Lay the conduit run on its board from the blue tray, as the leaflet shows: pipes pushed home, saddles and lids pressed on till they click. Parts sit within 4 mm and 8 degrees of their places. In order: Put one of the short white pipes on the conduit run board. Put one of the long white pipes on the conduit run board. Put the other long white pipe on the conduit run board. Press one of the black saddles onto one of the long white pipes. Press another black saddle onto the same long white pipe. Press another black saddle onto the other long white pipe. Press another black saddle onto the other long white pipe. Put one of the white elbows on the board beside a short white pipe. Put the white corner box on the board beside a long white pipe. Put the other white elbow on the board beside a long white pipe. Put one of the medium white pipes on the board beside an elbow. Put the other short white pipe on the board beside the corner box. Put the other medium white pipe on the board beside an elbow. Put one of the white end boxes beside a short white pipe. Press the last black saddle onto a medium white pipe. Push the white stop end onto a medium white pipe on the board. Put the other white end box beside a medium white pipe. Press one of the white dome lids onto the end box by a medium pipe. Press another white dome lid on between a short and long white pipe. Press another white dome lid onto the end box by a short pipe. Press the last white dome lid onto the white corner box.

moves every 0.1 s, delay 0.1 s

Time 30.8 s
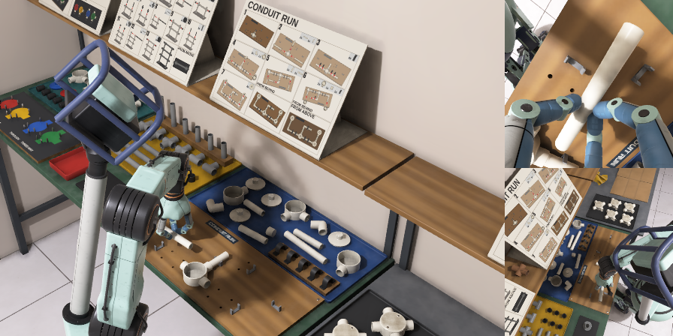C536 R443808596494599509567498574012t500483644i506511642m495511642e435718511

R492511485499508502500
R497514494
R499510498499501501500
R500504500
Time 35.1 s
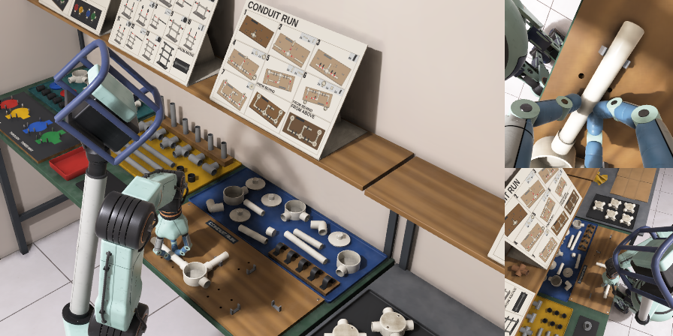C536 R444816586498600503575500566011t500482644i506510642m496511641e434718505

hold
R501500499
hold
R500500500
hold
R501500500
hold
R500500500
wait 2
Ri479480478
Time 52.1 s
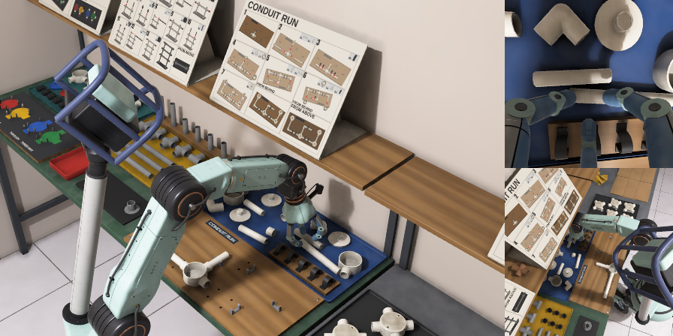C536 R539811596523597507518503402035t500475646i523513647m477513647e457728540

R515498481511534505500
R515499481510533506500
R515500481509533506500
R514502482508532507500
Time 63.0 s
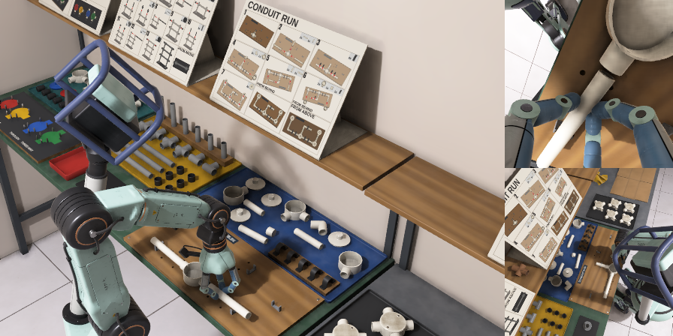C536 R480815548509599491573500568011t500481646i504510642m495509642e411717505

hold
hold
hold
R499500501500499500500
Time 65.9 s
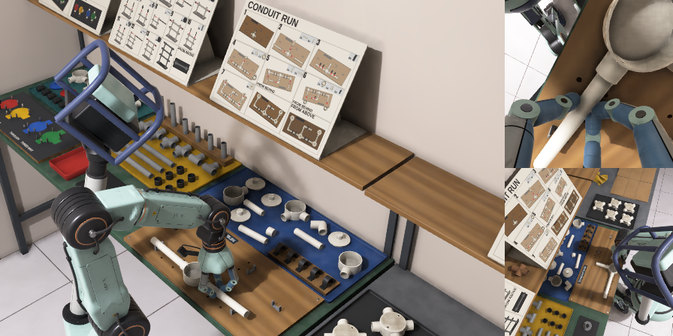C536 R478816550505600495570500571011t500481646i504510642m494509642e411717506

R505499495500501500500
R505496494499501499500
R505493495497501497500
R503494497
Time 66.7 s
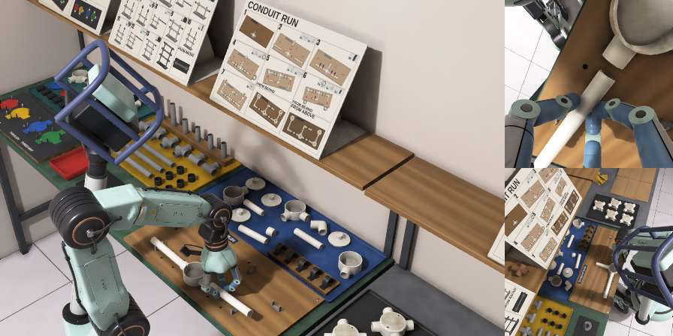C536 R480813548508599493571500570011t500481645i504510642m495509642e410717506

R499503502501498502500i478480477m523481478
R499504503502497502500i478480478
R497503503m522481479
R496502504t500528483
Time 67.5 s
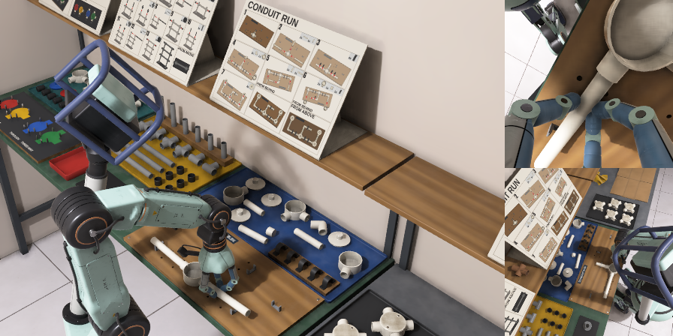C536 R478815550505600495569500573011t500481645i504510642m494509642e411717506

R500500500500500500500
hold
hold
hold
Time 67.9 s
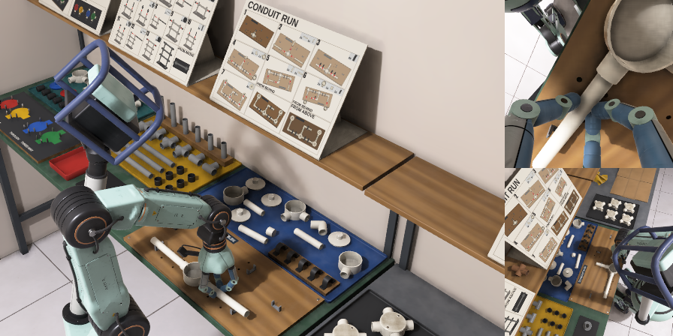C536 R478815550504600496569500573011t500481645i504510642m494509642e411717506

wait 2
R500500501
R499500502501500501500
R498501504502500502500
R497501506503500502500
R500499500499500499500i480481479
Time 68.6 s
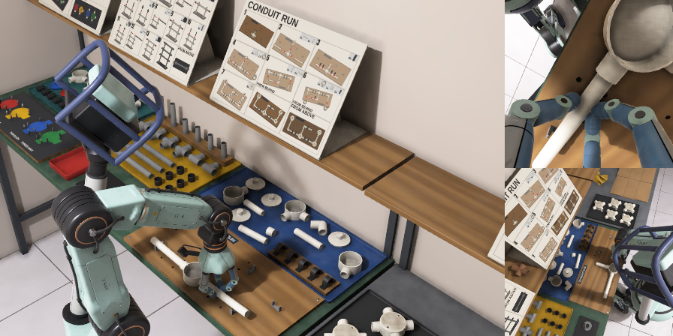C536 R478816550503600497568500573011t500481646i503509642m493509642e411717507

hold
Rt500528484
hold
hold
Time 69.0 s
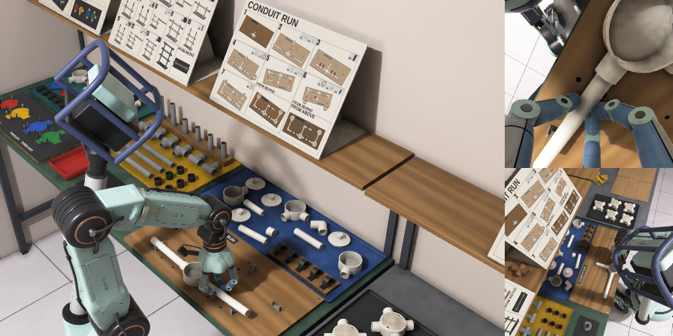C536 R478815550504600496568500573011t500481645i504510642m493509643e411717506

hold
R499501501501500501500
R498502502502500502500
R497502504503501502500
R500499500499500499500
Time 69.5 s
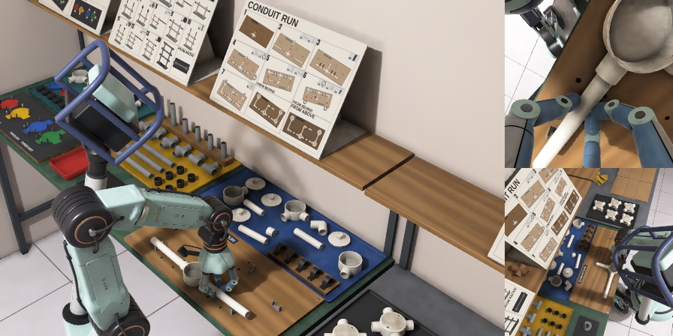C536 R478816550503600497568500573011t500481645i503510642m493509643e411717507

hold
hold
hold
hold
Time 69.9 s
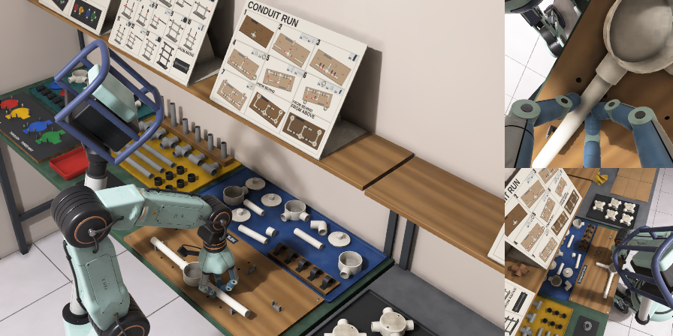C536 R478815550504600497568500573011t500481645i503510642m493509643e411717506

hold
R503500497
R506499494
R507496494499501499500
R506493495498501498500
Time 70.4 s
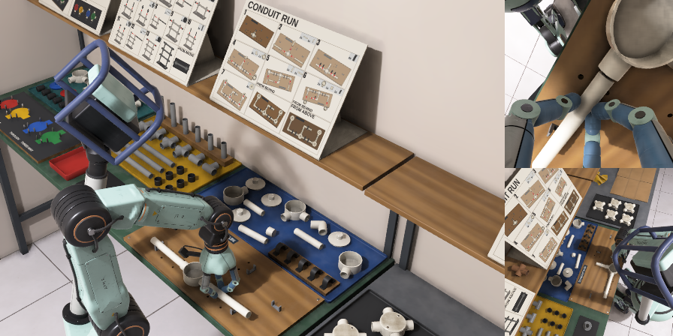C536 R479815549503600497568500573011t500481645i503510642m493509643e410716507

Rm523481479
R501498500
hold
hold
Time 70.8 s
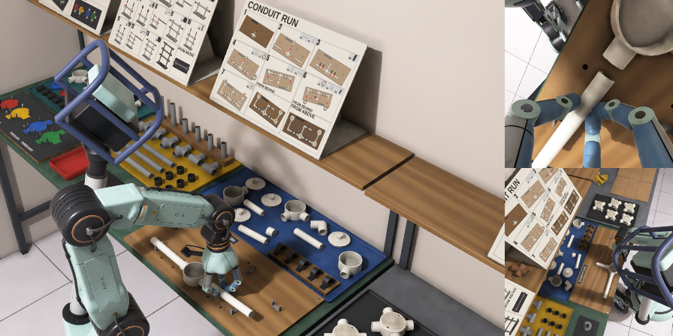C536 R481813548505600495569500572011t500481645i503510642m493509643e410717507

Rt500527484
R498501501
R496503501500499500500
R496503502
R496503502501499500500
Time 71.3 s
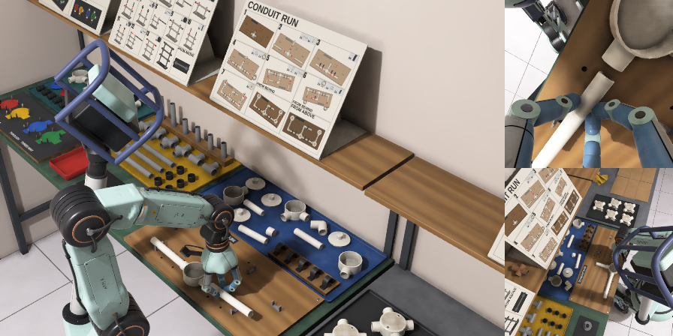C536 R480814548505600495569500573011t500481645i503510642m493509643e410717507

R496503502
R496502503501500501500
R497502504502500502500
R497502504502500502500
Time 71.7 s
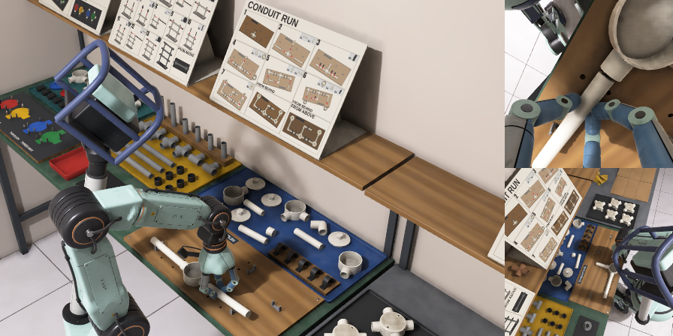C536 R478815549505600496568500573011t500481645i503510642m493509643e410717506

R496501504502500502500
R496501504
R500500500500500500500
hold
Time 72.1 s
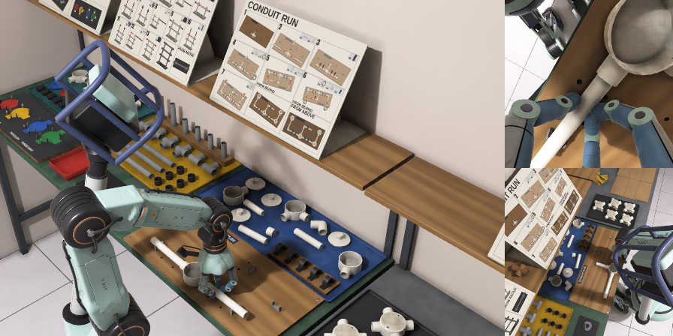C536 R477816550502600498568500573011t500481645i503510642m493509643e410717506

hold
hold
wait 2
Rt500516493i488489490m514489490
R500500500501500501500t500502499i499499499m502499499
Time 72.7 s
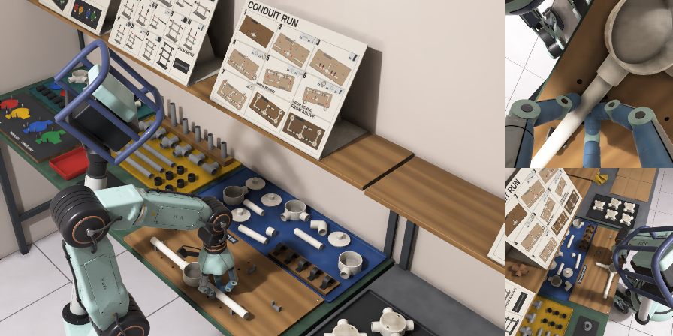C536 R477816550503600498568500573011t500481645i503510642m493509643e410717507

Rt500498500i502501500m498501500
R500500501500500500500t500496500i503502500m497502500
Rt500491500i511505501m491504501
Ri514504502m489504502
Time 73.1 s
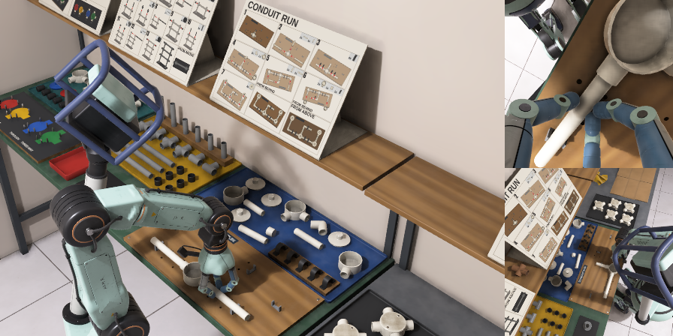C536 R477816550502600499568500573016t500479646i506511643m491510643e410717507

Rt500496501i514502503m489503503
Ri510500503m492501502
Ri506500502
Ri504500501m497500501
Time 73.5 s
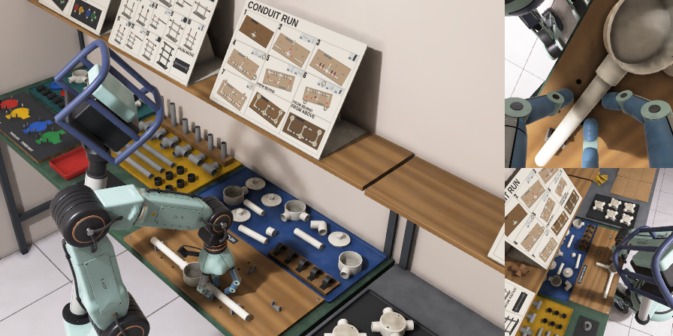C536 R477816550502600499568500573036t500472646i520514646m479514646e410717507

hold
hold
R502501498500502500500m499500500
R505502496500504500500
R506502495499505500500
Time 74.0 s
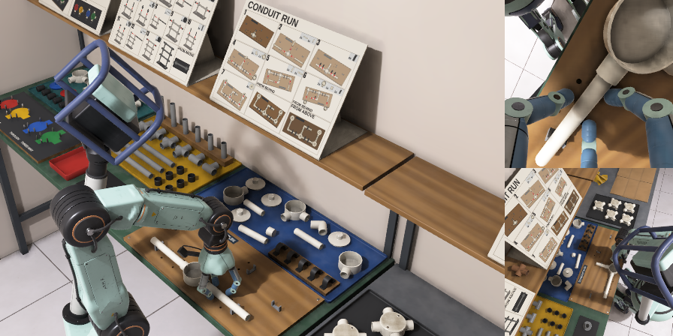C536 R478816550502600499569499573039t500472647i524514647m476514647e410717507

R505502496499505499500
R503501497
hold
R500500500
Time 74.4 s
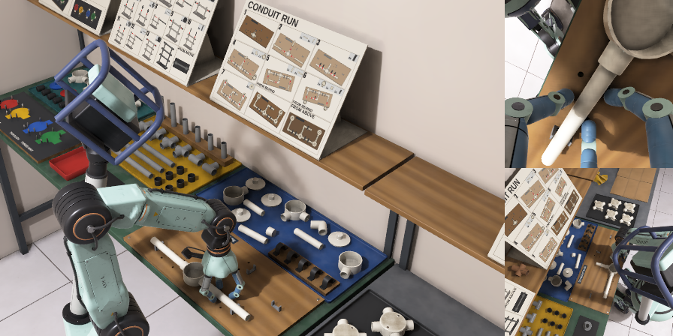C536 R480816548503600498573500568039t500472647i524514647m476514647e410716509

hold
Rt500506500i495497500m505497500
Rt500512500i490494500m511494500
Rt500511500i490494500
Rt500507497i491494496m510494496
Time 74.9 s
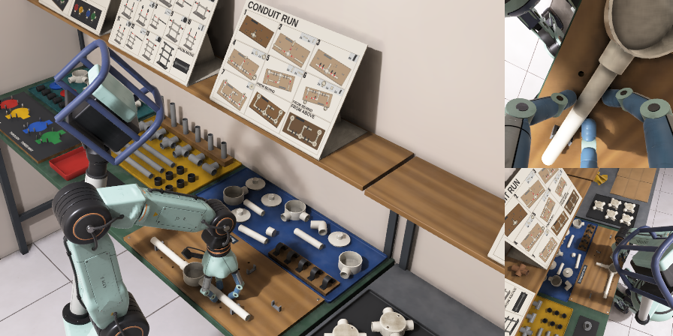C536 R480816548503600498573499568030t500478647i520512647m480512647e410716509

Rt500518489i479486485m520486485
Rt500527482i470480475m529480475
Rt500529481i476481479m524481479
Ri479482480m522482479
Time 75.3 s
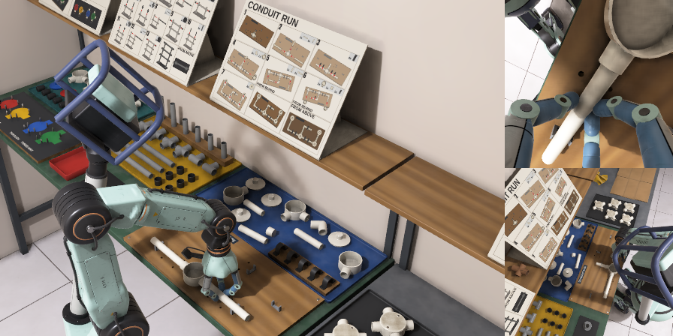C536 R480816548503600498573499568012t500480646i506509641m494509641e410716509

hold
hold
R503500498t500528483
R505499495499500499500
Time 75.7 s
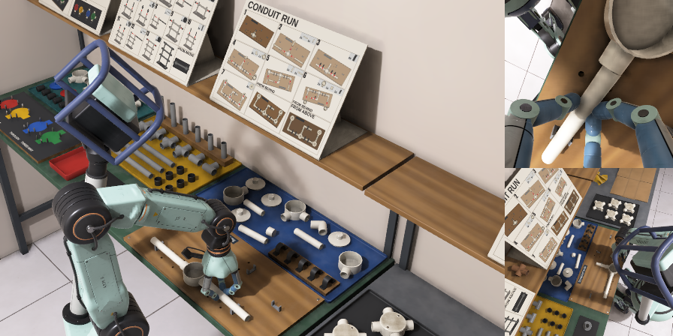C536 R480816548503600498573499568011t500481645i505510641m494510641e410716509

R503496496497500498500
R502494497495499496500
R501494498495499495500
R501494498495499495500
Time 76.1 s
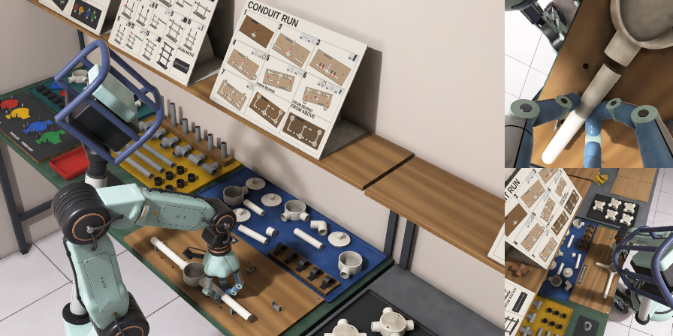C536 R481815546506600494573500569011t500481645i505510641m494510641e410716508

hold
hold
hold
R499500501
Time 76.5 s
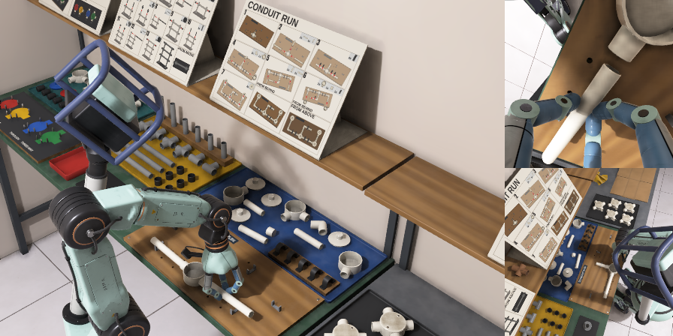C536 R482813546510599490572500569011t500481645i505510641m494510641e410717506

R498502502
R497503502
R496503503
R496503503500499500500
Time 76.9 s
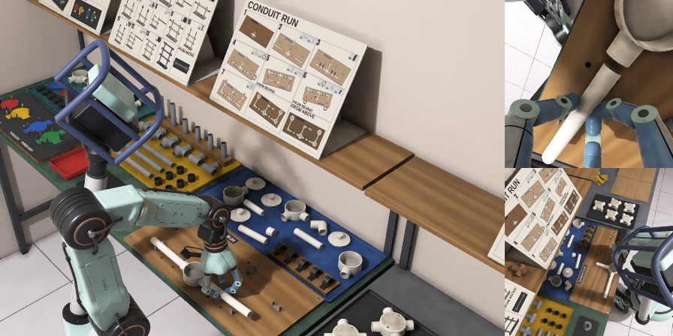C536 R481814547510599490572500569011t500481645i505510641m494510641e410717505

R497503503
R497502504501500501500
R497501504502500502500
R497501504502500502500
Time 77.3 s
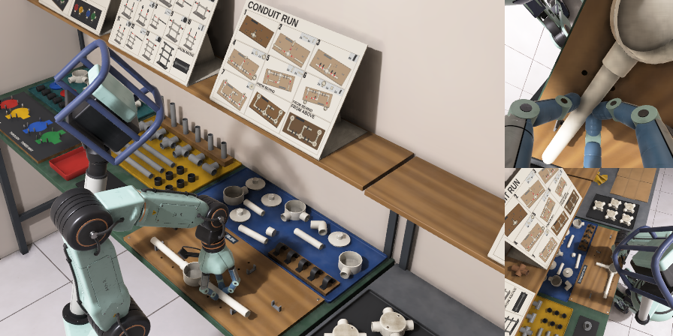C536 R479815548509599491572500570011t500481645i505510641m494510641e411717505

R496501504502500502500
R496502504502500502500
R497502504502500502500
R497501504502500502500
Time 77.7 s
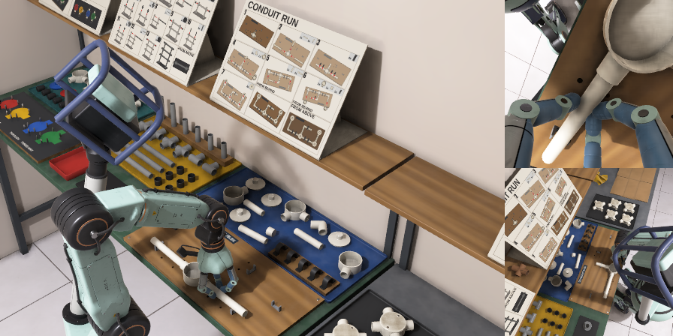C536 R478816550507600493572500570011t500481645i505510641m494510641e411717505

R496501504502500502500
R496501503502500502500
hold
R500500500500500500500
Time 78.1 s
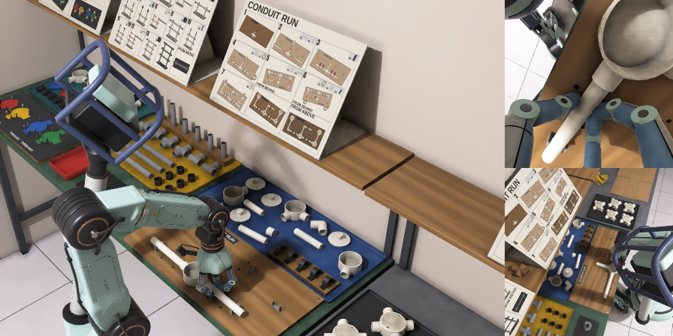C536 R476817551504600496572500570011t500481645i505510641m494510641e411717505

hold
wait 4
Rt500527483i479484481m522483480
Rt500518490i488489490m513488489
Rt500502498i505499501m496499501
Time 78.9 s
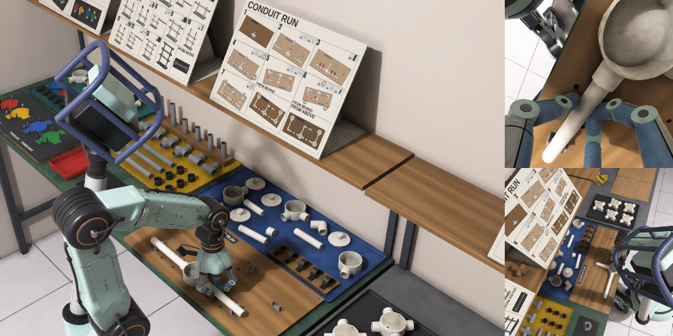C536 R476817551504600496571500570011t500481645i505510641m494510641e411717505

Rt500492502i517506506m484506505
Rt500491502i519507506m482507505
Rt500491502i520506506m481506505
R500500500t500496501i511501502m491501502
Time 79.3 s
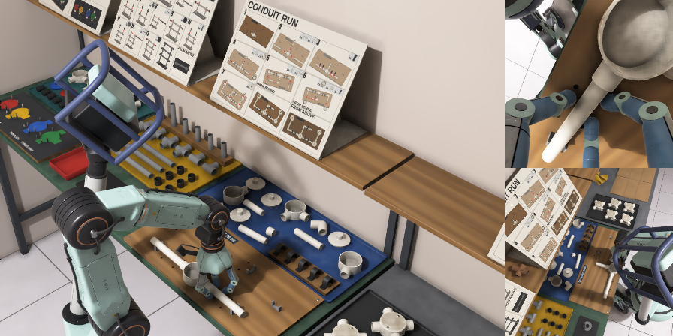C536 R476817551504600496572500570035t500474647i520515646m480515646e411717505

Rt500499500i503498500m498498500
Rt500501500i499498500
Ri498499500
Ri498499500
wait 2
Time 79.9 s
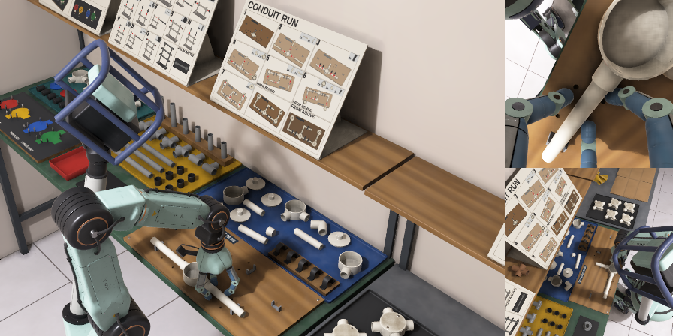C536 R476816551504600496572500570041t500472647i525514647m475514646e411717505

R500490500
R501480501500499500500
R507480506500493500500
R515485513500485500500
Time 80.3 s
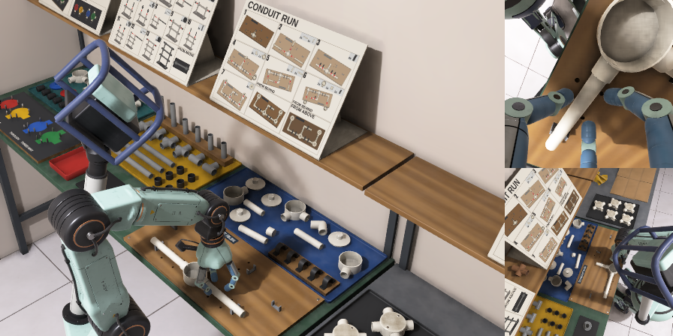C536 R477811552504600496570500571040t500472647i524514647m475514646e410717504

R524491520500477500500
R530496525501471500500
R535498530501466499500
R536498531501465499500
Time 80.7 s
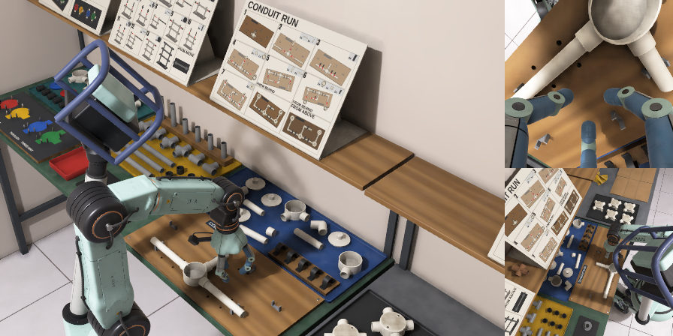C536 R488808561505600498539500592040t500472647i524514647m475514646e418716510

R536498530502465499500
R537498531502464498500
R536498531501464497500
R536498531501464497500
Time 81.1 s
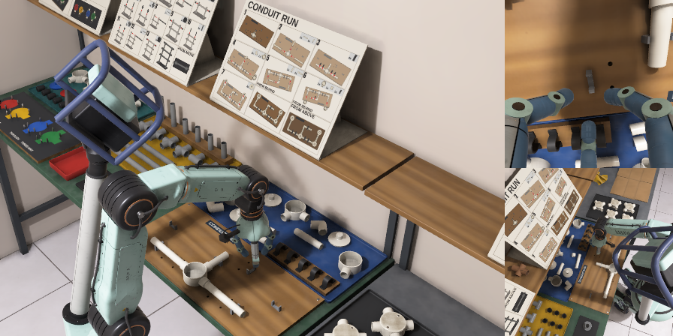C536 R504807575507600503485498599040t500472647i524514647m475514646e432717521

R534500529501466497500
R532501527501468497500
R525503521500475497500
R517503514500483498500
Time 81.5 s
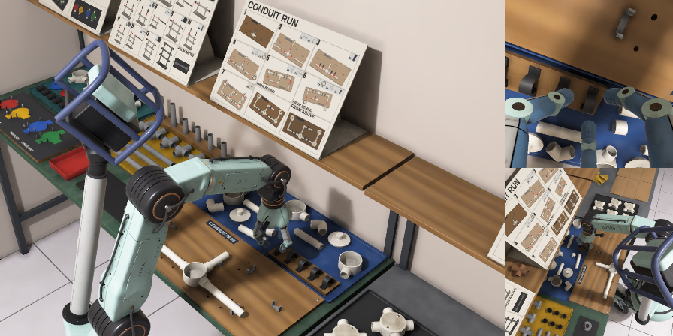C536 R518807588507600507440499580040t500472647i524514647m475514646e445721531

R508502507501492499500
R503501502501498499500
R500500500
hold
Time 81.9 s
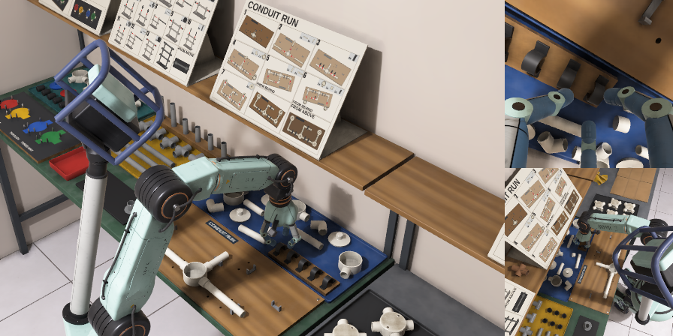C536 R522808590508599508432500573040t500472647i524514647m475514646e450723534

Rt500511499i502501499m499501500
Rt500520496
Rt500528487i502501500
Rt500529480
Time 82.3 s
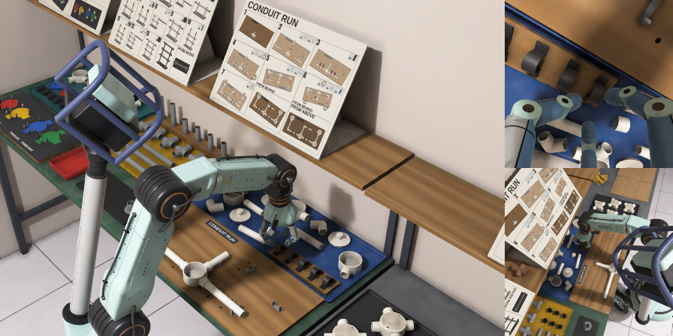C536 R521808590508599508432500573032t500486645i525515646m475515646e449723534

Rt500526479
Rt500520482
Rt500516484
Rt500510485
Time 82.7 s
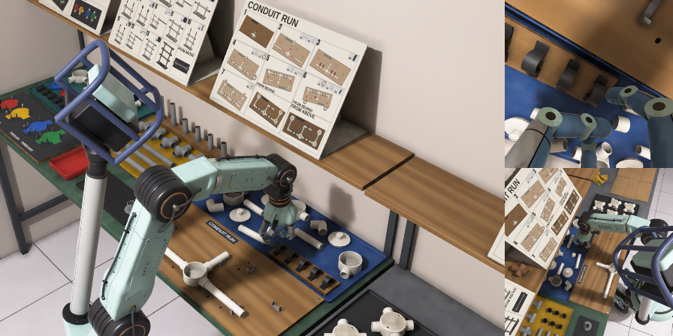C536 R521808590508599508432500573037t500519620i526515647m474515646e449723534

Rt500506490
Rt500502493
Rt500500495
hold
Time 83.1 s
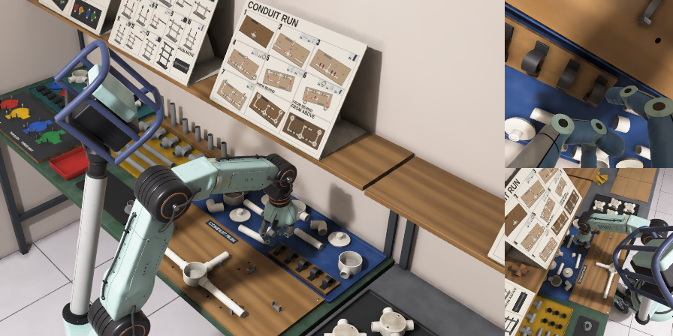C536 R521808590508599508432500573042t500527607i526515647m474515646e449723534

hold
R502507499496499504500
R503514499493498507500
R503519500495499506500t500500501
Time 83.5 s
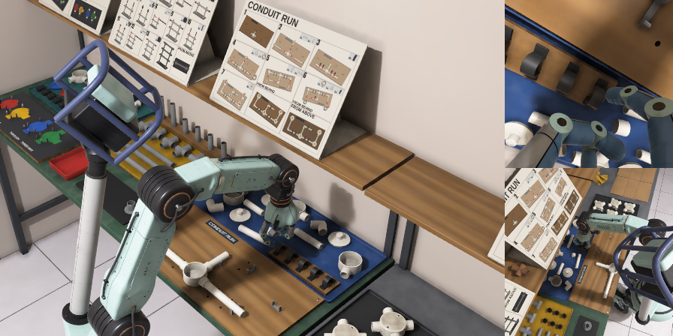C536 R522810590504600504431500572041t500526604i526515647m474515646e451724535

R501518499497500503500
R500511499t500501502
hold
Rt500501502
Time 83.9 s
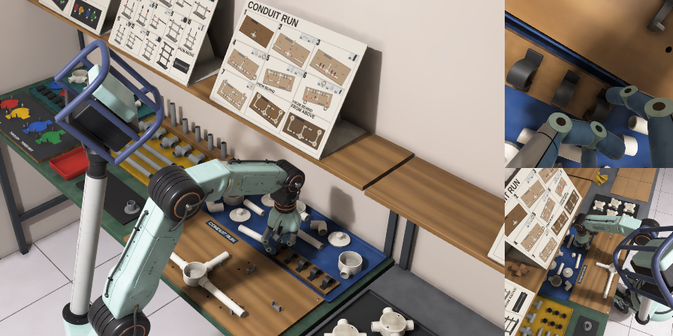C536 R522816590500600500431500572042t500526606i526515647m474515646e456727539

hold
Rt500500501i492495500m509495500
Ri491495502m508495502
Ri491495501m509495501
Ri489494499m510495500
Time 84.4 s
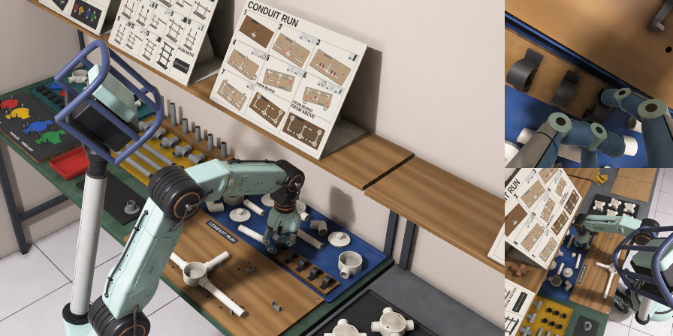C536 R522816590501600500431500572033t500527608i520512648m480511648e456727539

Ri487493498m510495500
Ri487494497m511495499
Ri485494495m514495497
Ri485495495
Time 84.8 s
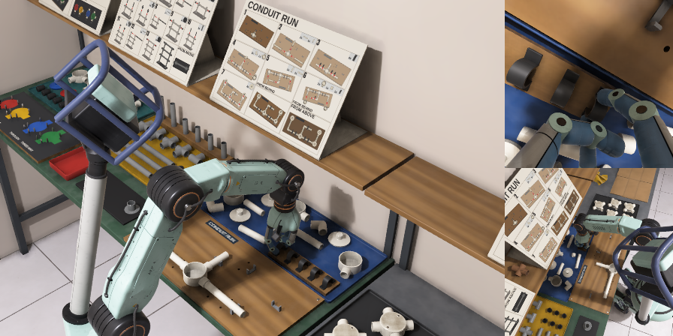C536 R522815590501600500431500572030t500527608i518509650m480509651e456727538

hold
hold
R501497499
R501492499500500500500
R500489500501500498500
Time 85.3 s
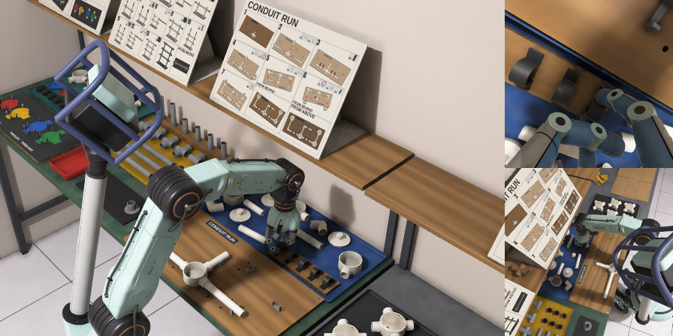C536 R522814590500600500431500572029t500527608i518507650m480508651e455727538

R499488500503500497500
R498489498504500496500
R495490495505500495500
R487491490503500497500
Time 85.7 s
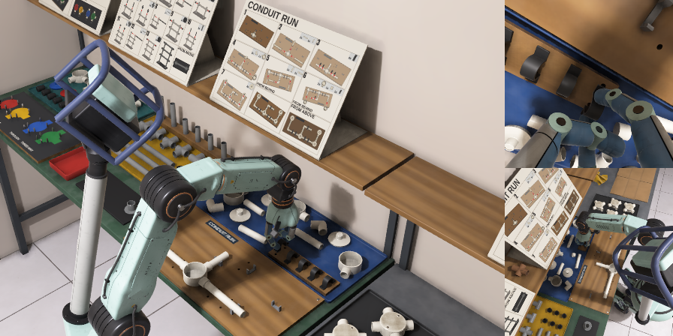C536 R522809589505600505431500572028t500527608i517506650m480508651e452724535

R478493483499500501500
R469495474497500503500
R462496468496500504500
R459496466497500504500
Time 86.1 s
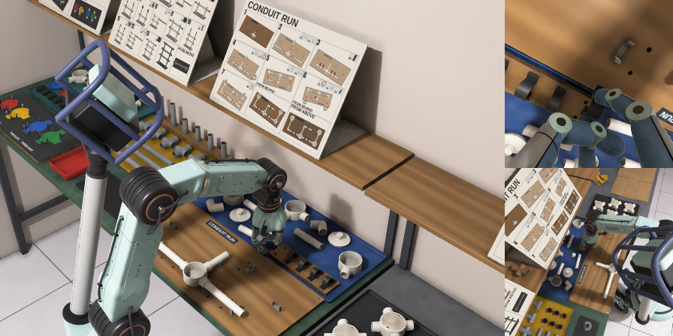C536 R511806580505600504431500572028t500527608i517506650m480508651e442720528

R458498466498500503500
R457498465
R457498465498500501500
R458498465
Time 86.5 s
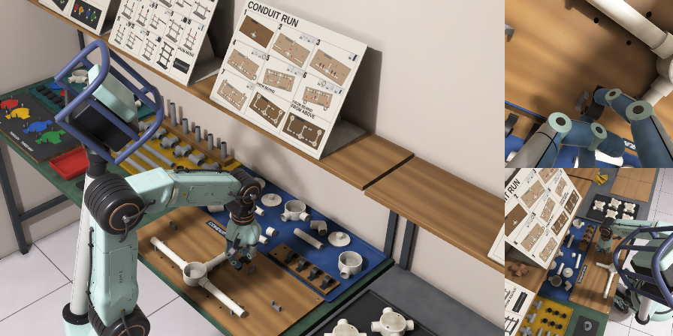C536 R493805565502600502431500572028t500527608i517506650m480508651e426716516

R461499468499500502500
R468502474
R477505482
R488510490499501501500
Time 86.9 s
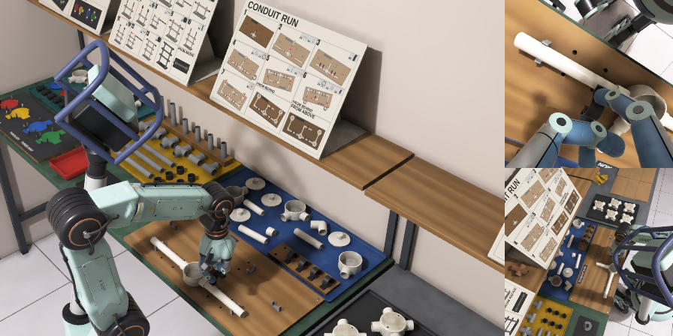C536 R477805552501600501431500572028t500527608i517506650m480508651e408717505

R496512496
R500509499499500501500
hold
hold
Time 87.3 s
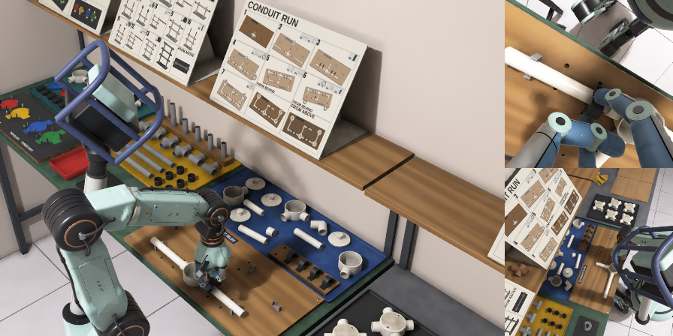C536 R475809550500600500431500573028t500527608i517506650m480508651e406717505

hold
hold
R499500500499501499500
R499501500499502498500
R499501501498502497500
